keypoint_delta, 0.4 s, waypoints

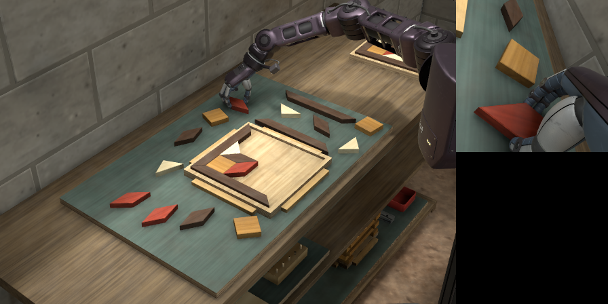R 15 1067 1684, -1 100 0, -96 -1 -28, 35, tips 13 15 104, 20 63 105, 5 63 105, -8 34 53, -18 33 48. Base. Camera 1924, -1 60 80, 100 1 0

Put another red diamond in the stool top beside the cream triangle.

R500465494489499495517500504t501512498i499494499m500494499r500500497l500500497
